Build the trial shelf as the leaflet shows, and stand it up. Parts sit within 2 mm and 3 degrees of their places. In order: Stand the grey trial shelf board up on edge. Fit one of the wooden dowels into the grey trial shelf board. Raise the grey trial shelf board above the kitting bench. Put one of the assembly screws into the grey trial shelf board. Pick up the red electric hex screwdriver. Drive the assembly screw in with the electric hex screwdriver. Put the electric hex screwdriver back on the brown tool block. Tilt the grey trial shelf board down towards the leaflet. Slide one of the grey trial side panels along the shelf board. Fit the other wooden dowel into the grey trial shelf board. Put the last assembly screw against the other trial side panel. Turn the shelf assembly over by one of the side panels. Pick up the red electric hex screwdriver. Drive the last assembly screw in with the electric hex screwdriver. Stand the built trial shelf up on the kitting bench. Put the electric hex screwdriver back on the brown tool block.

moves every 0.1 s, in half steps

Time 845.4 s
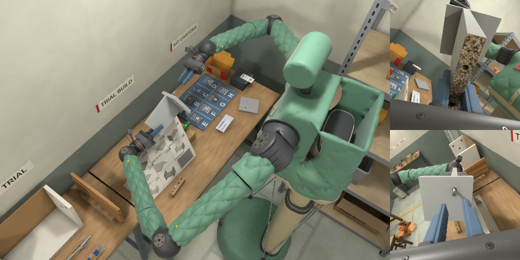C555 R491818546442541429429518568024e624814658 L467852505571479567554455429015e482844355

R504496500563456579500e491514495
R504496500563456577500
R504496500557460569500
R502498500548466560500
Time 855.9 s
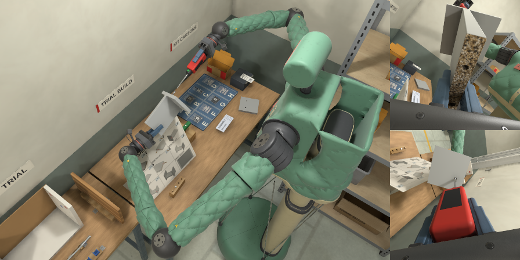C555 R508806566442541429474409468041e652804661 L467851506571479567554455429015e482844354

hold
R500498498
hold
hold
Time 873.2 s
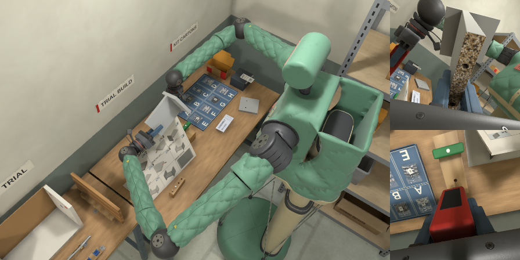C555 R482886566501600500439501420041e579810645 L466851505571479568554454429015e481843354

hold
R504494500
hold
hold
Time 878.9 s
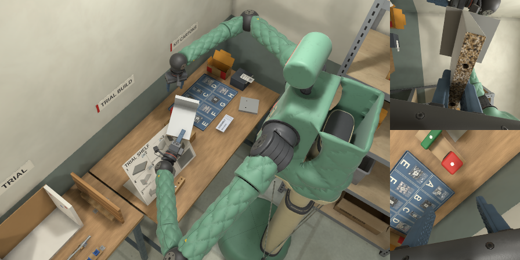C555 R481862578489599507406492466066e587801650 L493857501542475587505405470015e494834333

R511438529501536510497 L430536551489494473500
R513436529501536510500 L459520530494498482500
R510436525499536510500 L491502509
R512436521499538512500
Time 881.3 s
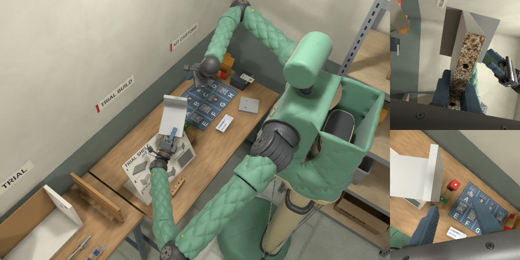C555 R502820541459587527486465593053e572780644 L485862507537475589496403474015e490839339

R513516443488532517500e446472463
R507524449488532517500e451474466 L504494502
R500534460489530515500e455492470
R489546485491522511500e474518480
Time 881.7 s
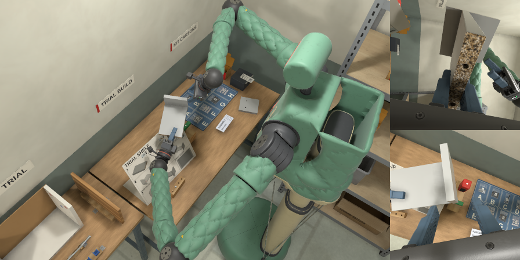C555 R502826531455584530512473595053e561774636 L485861507537475589496403474015e490839339

R480548506495510507500e496536498
R489530513
hold
R504498500500500500500
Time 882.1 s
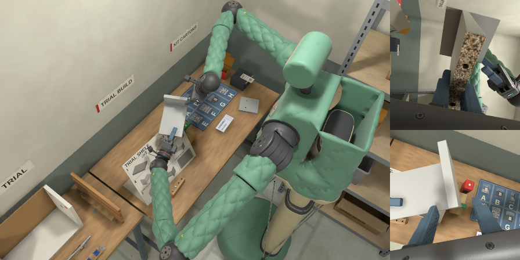C555 R499832533454584530515474596053e560778636 L485862507537475589496403474015e490839339

hold
hold
hold
hold
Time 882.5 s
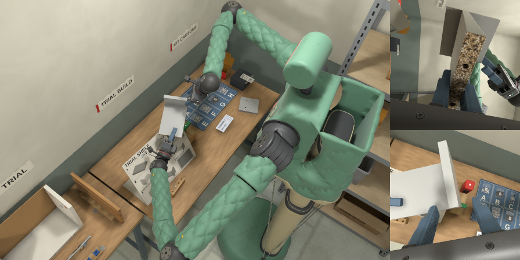C555 R499832532454584530515474595053e560778636 L485861507537475589496403474015e490838339

hold
R504498502 L506494503
hold
hold
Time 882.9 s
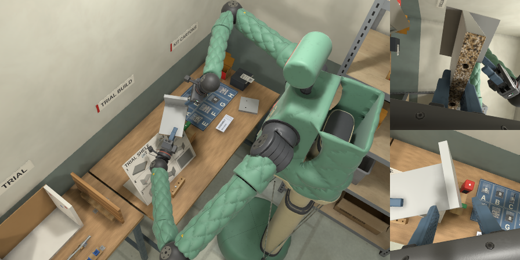C555 R499832532454584530515474595053e560778636 L485861507537475589496403474015e490839339

hold
R502508502500502502500
R499522506500504502500
R489536513
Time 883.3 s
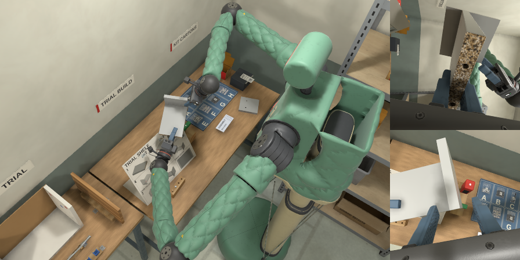C555 R498836533454583531517474595053e560780636 L485861507537475589496403474015e490839339

R480544518
R478548520
R478548520
R483536514e502520500
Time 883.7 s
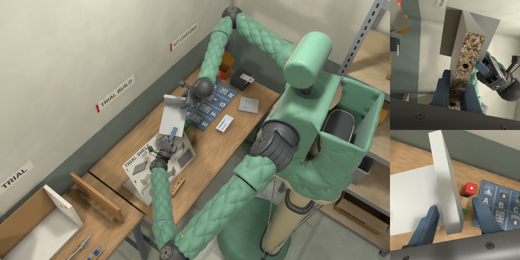C555 R492846537454584531517474595053e562787637 L485861507537475589496403474015e490839339

R489526509
R496510504
hold
hold
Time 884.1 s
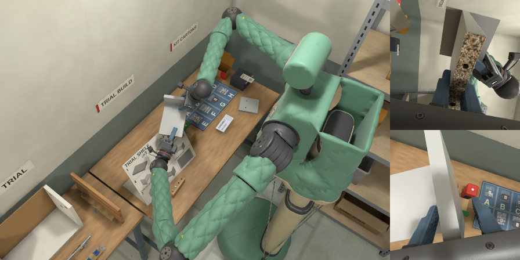C555 R491849538454583531517474595053e562788637 L485861507537475589496403474015e490839339

R504498502500500500460
R502498502500500500460
R502498500500500500460
R504496500500500500460
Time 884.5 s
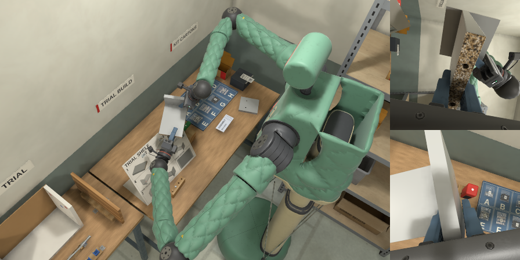C555 R491849538454584531517474595015e562788637 L485861507537475589496403474015e490839339

R504496500500500502476
hold
hold
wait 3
L502498500500500500528
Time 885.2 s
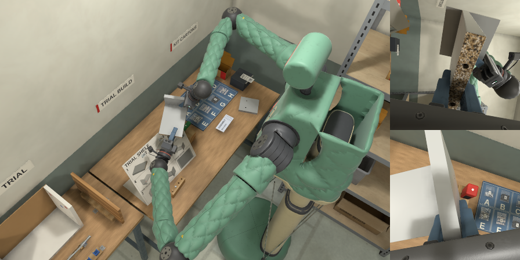C555 R491849538454583531517474595015e562788637 L485861507537474589496404474015e490839339

hold
R504496502500500500500
L504496502
hold
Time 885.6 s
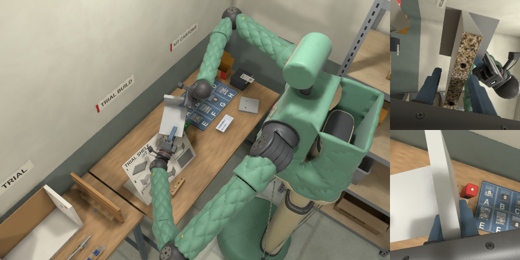C555 R491849538455584531517474595015e562788637 L485861507537475589496404474043e490839339

hold
L499502486
L486510461
L479514442
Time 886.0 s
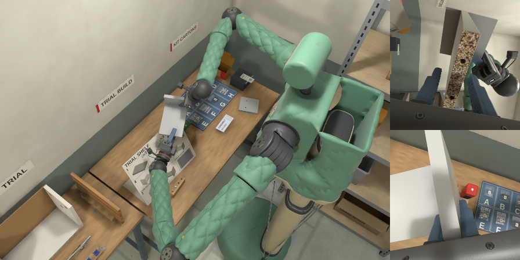C555 R491849538454584531517474595015e562788637 L484863503537474589496404474043e491837337

L476514436
L483512449
L494504476
L499500490492502501500
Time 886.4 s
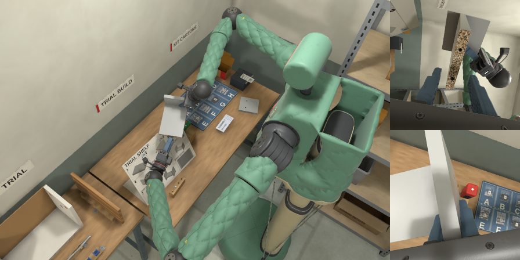C555 R491849538454583531517474595015e562788637 L479865493537474589496404474043e494833331

L498500478476502502500
L499496464464500505500
L502490458463500507500
L506490459462500505496
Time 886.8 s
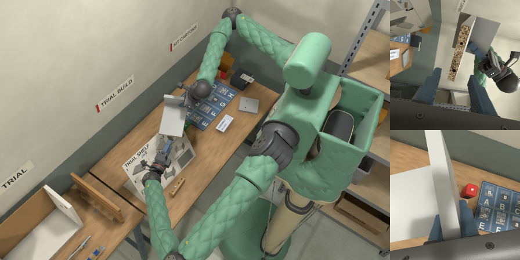C555 R491849538455584531517474595015e562788637 L479865486538495592499400495043e495819324

L506496457460500506500
L508506457460500506497
L508518461462500505500
L509530467462498505497
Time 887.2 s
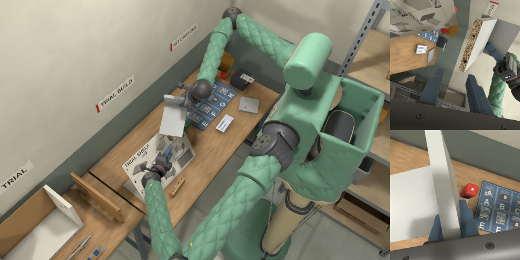C555 R491849538454583531517474595015e562788637 L480867477537523590503403524037e497804318

L507538469463498507500
L508540473463498507497
L508544475462496505500
L506546477462494505500
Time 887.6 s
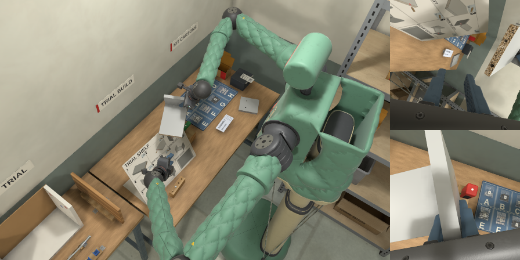C555 R491849538455584531517474595015e562788637 L481876471533549581506414550031e498799316

L508546479463494507500
L508546479461496508495
L506548479461494508500
L504546482463494509497
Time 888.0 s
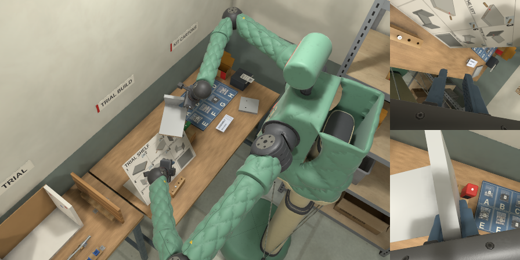C555 R491849538454583531517474595015e562788637 L482887466527571565507431572026e496799318

L503546484463492509500
L503546484463492509500e469516529
L502546482463492511500e467518533
L503544484463492511500
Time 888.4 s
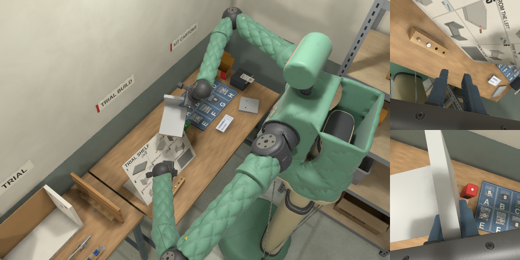C555 R491849538454583531517474595015e562788637 L481898462518588544507454588023e491802323

L505544484465490511500
L505544484465490511497
L503542484465492511500
L503544484463492513500
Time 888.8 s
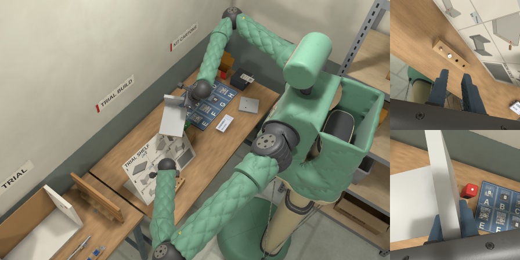C555 R491849538454583531517474595015e562788637 L481908458508597521503479598020e485808330

L503542486465490513500
L503546490473492511500e467534551
L503552494484496505500
L502542498492498503500
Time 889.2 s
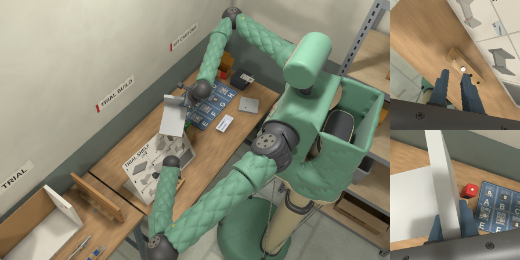C555 R491849538454584531517474595015e562788637 L481919456501600501498499600020e480815339

L504520500
hold
hold
hold
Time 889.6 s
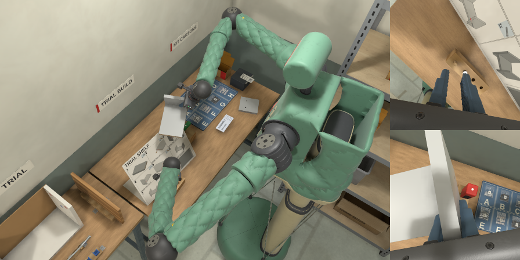C555 R491849538454583531517474595015e562788637 L481922456500600500498500600020e479817340

hold
hold
L502498502
R504494500
hold
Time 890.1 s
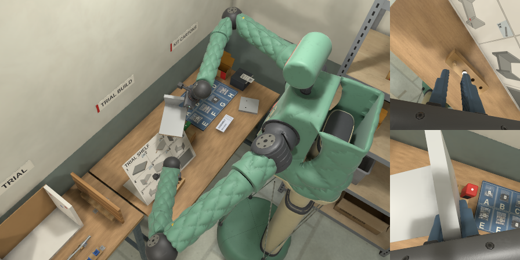C555 R491849538455584531517474595015e562788637 L481922456500600500498500600020e479817340

hold
hold
L504514502
L502532502
L502540500
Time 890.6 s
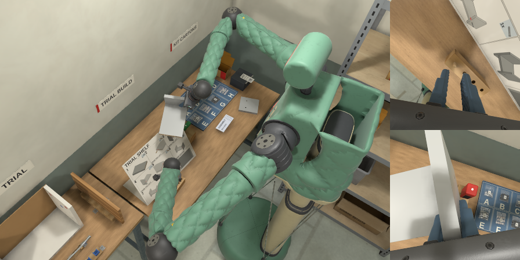C555 R491849538454583531517474595015e562788637 L481925456500600500498500600020e479819341

L502538498
L502530500
L504522500
L504518500e491508515
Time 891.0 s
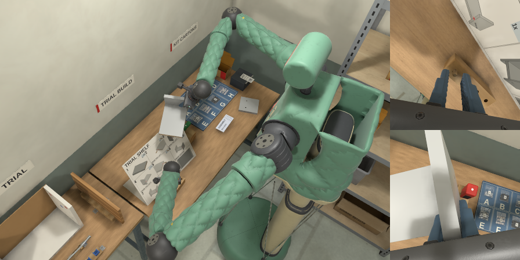C555 R491849538455584531517474595015e562788637 L481933456500600500498500600020e479822343

L504516502
L502508502
L502502500
hold
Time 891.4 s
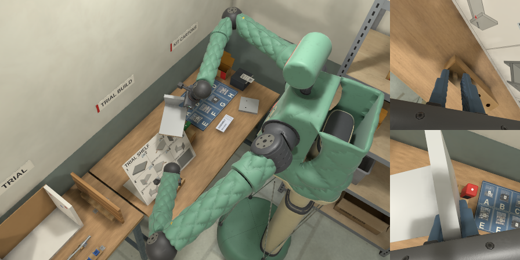C555 R491849538454583531517474595015e562788637 L481936456500600500498500600020e478823344

L502496500500500502480
hold
hold
hold
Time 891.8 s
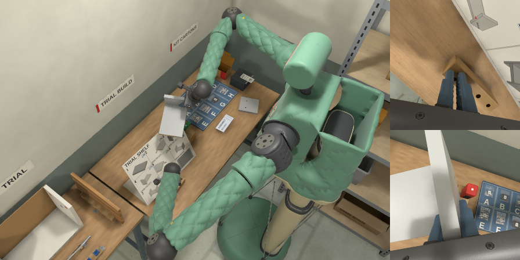C555 R491849538454583531517474595015e562788637 L481935456500600500498500600006e479823344

hold
hold
R516500517486506497500 L504480502
R527506532473510492500 L504460502
R534508541467512489500 L504452502
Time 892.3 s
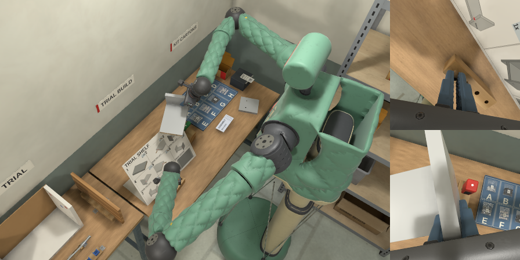C555 R493850541459588524519482597015e569791642 L481932456500600501498499600006e479821343

R534506539469514489500 L504456502
R531506535469514489500e574520537 L504472500
R529506533471514487500 L500484500500498498500
R529506533470514485500 L499462508507490489500
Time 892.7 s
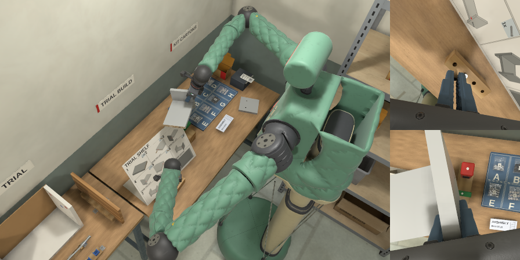C555 R500852549470595507528502596015e586795650 L481925456500600500498500600006e479818341

R529506533470514485500 L500430518514480483500
R532504537470516485500 L499414528516474476500e501468486
R534504539472516484500 L497414538516472474500e494470497
R534506539474516482500 L494416547516474474500
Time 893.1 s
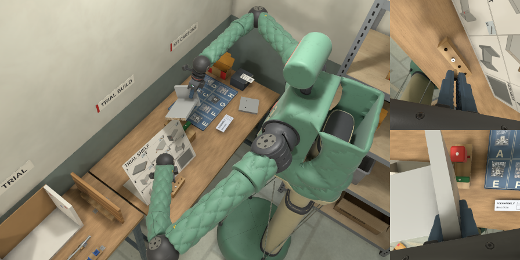C555 R506854557482598489540518590015e602798656 L480910462514598512479491597006e480812337

R532504537474514480500 L492418549514474475500
R531504535474514480500 L491422551512474473500
R531504535474514478500 L491424555511474471500
R532502537476514478500 L491426557511476471500
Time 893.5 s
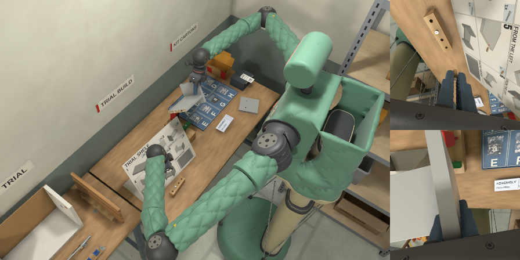C555 R512856565495596472553526581015e614801659 L478893473530592525459488590006e479809338

R532502537476514478500 L491426559511476471500
R534502537478514476500e535504505 L492426561509478469500e473500533
R532502537480514476500e526502504 L494428561509478469500
R532502537480514476500 L492428563507478469500
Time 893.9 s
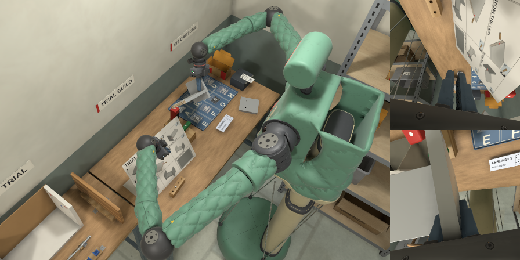C555 R519857573509589456566528570015e623801660 L476877486544581538442494581006e475808343

R529502533480512476500 L494432565505480467500
R520498520487506485500 L494432567505480467500
L496432569505480465500
R502494500 L496434569505482465500
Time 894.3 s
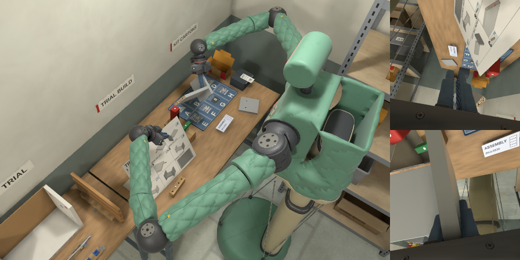C555 R523858577517583447572526564015e628802661 L474863501556567548430507571006e470810351

L500438568505484465500
L502440570505484465500
L507442574503486464500
L513446577503488464500
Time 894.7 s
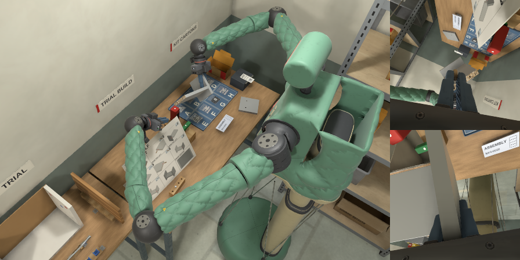C555 R522858577517584448572526564015e628802661 L474850516566549557427525563006e465815361

L519454579501488464500
L531466577501488462500
L541478573501490466500
L550496560502494476500
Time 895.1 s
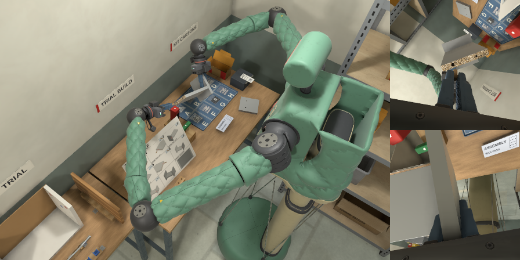C555 R522858578517584448572526564015e628802661 L479843533572531562431544558006e461822374

L550506546501498488500
L532506523
hold
L502498496500500500500
